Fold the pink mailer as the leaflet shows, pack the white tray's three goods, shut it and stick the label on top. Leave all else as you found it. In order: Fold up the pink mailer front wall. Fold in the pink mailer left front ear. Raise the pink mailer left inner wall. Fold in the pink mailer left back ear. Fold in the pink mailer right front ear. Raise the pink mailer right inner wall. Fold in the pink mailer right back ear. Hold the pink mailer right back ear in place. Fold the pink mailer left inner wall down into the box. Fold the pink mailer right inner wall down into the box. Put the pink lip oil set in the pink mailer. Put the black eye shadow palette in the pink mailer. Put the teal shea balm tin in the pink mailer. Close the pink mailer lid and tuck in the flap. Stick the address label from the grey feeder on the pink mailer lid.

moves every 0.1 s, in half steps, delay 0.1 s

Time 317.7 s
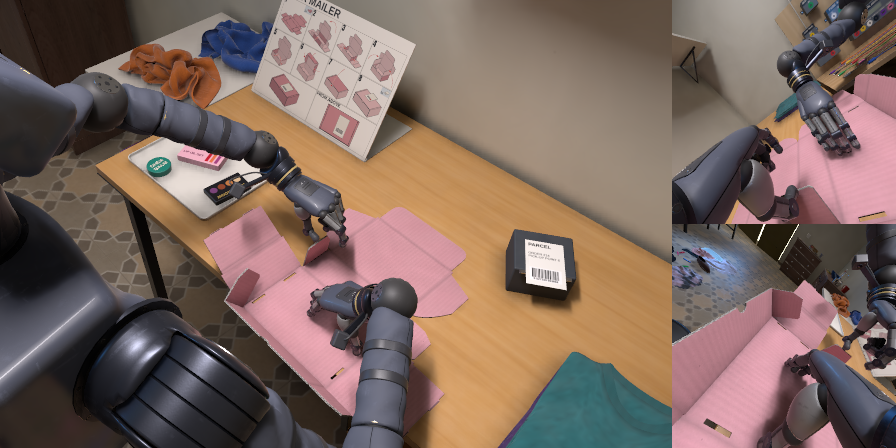C548 R509741401499600503429497571096t516488622i521606624m504606625r487607622l472604602e516698308 L507723438535591476426542553032t516482615i515415619m506456575r490460566l479461559e413649443

Rm502495501 L525538478t500514502
Rt500504501 L519544482t499516502
L516542483
L515540487t499504500
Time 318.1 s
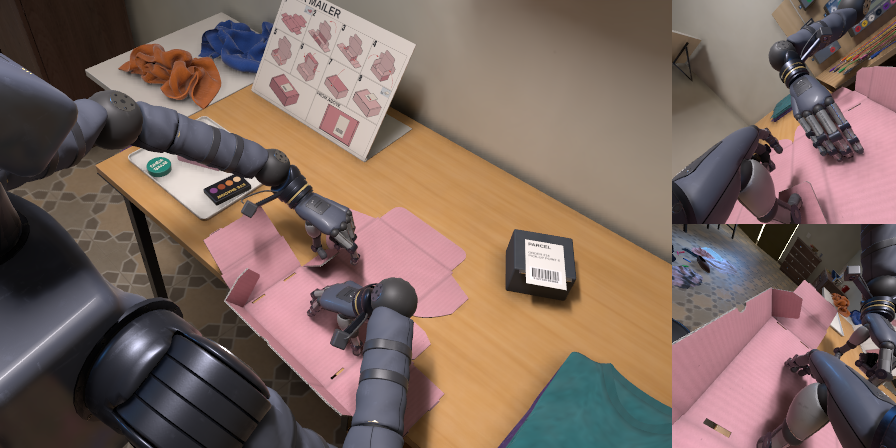C548 R509741401499600503429497571096t517488622i521606624m504606625r487607622l472604602e516698308 L512731433535591476426542552045t516496618i515415619m506456575r490460566l479461559e418655438

Rt499505501m501496502 L514538489t499501500
L510524493t499499500
L502506501t500497500
L491484509t499497500
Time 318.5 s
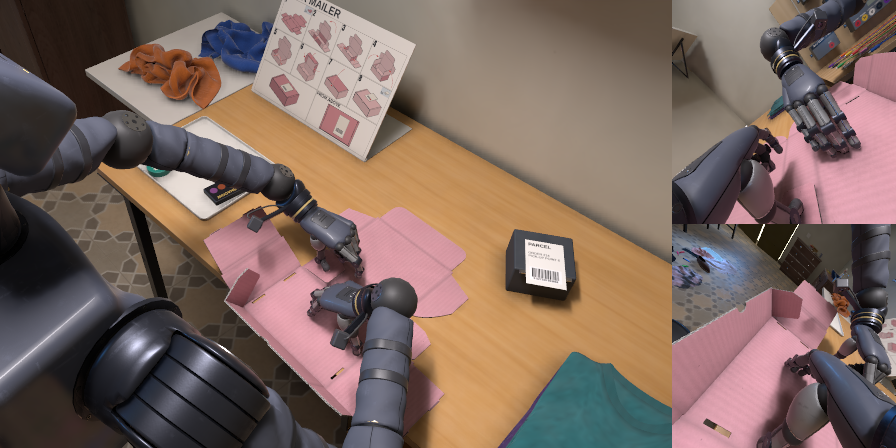C548 R509741401499600503429497571096t516488622i521606624m504606625r487607622l472604602e516698308 L513736431535591477425542552047t515497617i515415619m506456575r490460566l479461559e420659435

Rt499505501 L480458524t500497500
Rm501496501 L467450540t500497500
L457462547
L453482551
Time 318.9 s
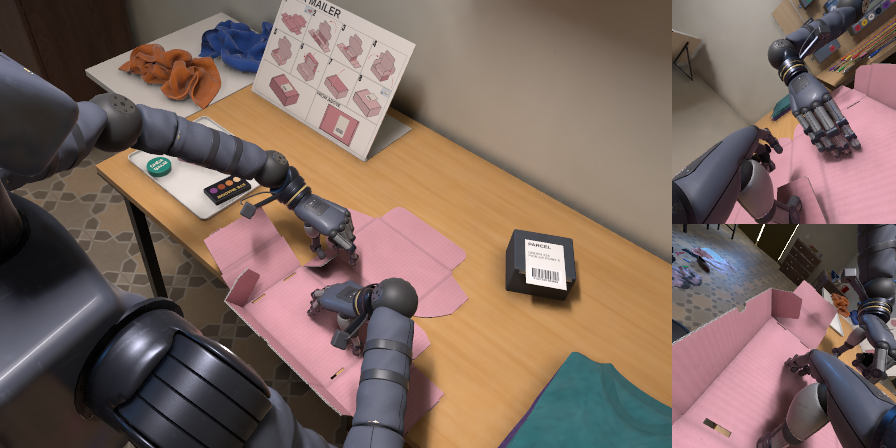C548 R509741401498600503429497571096t516489622i521606624m504606626r487607622l472604602e516698308 L508728437535591476426542552043t515493617i515415619m506456575r490460566l479461559e412652442

Rt498505501 L454492549t500499500
L469476534
Rm501497501 L488454517e483458519
L500464504
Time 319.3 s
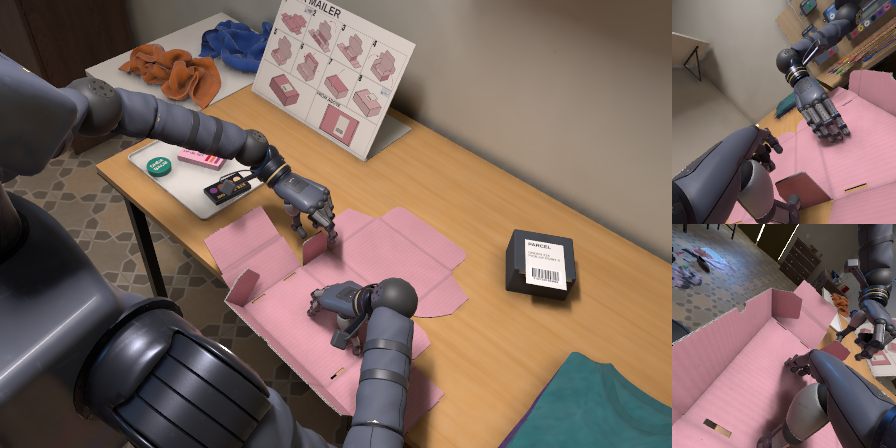C548 R509741401498600503429497571096t516488622i521606624m504606625r487607622l472604602e516699308 L499722445535590476426543552041t515492617i515415619m506456575r490460566l479461559e406646446

L502488501
hold
hold
Rt497505501
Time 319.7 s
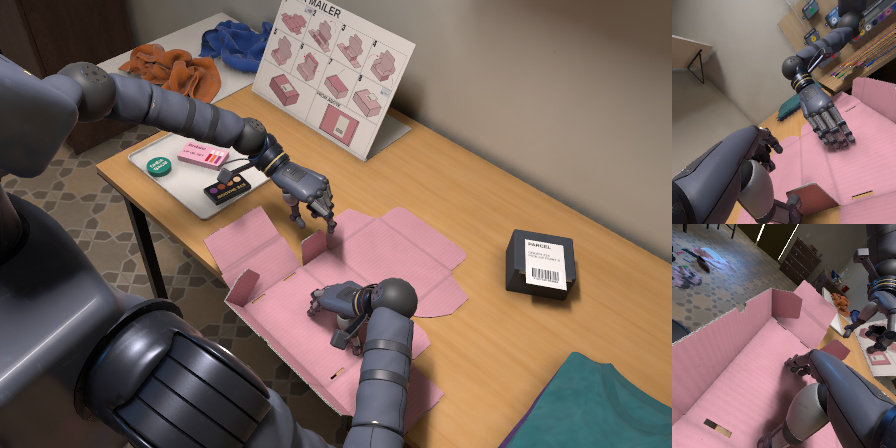C548 R509741401499600503429497571096t516489622i521606624m504606625r487607622l472604602e517699308 L499719445535591476426542552041t515492617i515415619m506456575r490460566l479461559e406644446

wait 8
Rt497505501
Rm501498501
Rt496505501
hold
hold
hold
hold
Rt496505500
hold
Rt496504500
hold
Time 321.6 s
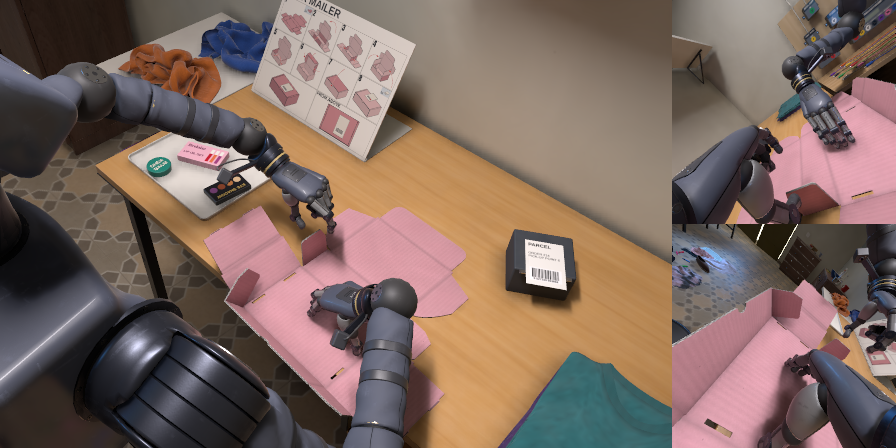C548 R509741400499600503430497571096t516489622i521606624m504607625r487607622l472604602e516699308 L499719445535591476426542552041t515492617i515415619m506456575r490460566l479461559e406645446

hold
hold
hold
hold
Rm502497501
hold
Rt495504500
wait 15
Rm502496501
hold
Rt494504501m502496502
hold
hold
hold
hold
hold
Rt496504500
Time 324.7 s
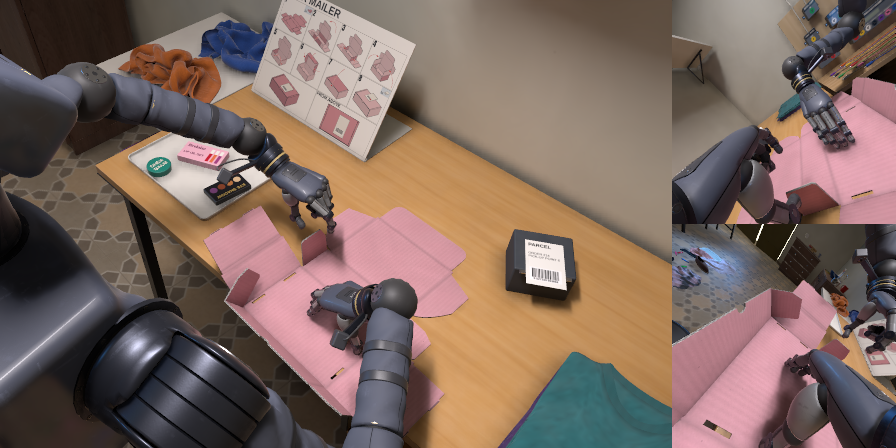C548 R509741400498600503430497571096t514489622i521606624m504606626r487607622l472604602e516699307 L499719445535591476426542552041t515492617i515415619m506456575r490460566l479461559e406645446

Rt497504500
Rm502498500
hold
Rt497504501
Rt498504501
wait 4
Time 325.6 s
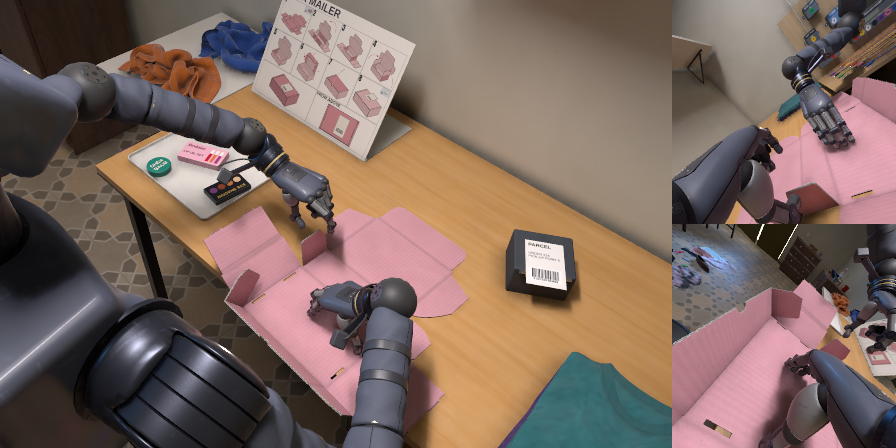C548 R509741401499600503430497571096t514489622i521606624m504606625r487607622l472604602e516699308 L499719445535591476426542552041t515492617i515415619m506456575r490460566l479461559e406645446

Rt499504501m501498502
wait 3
Rm501498501
hold
hold
Rt500504500
hold
hold
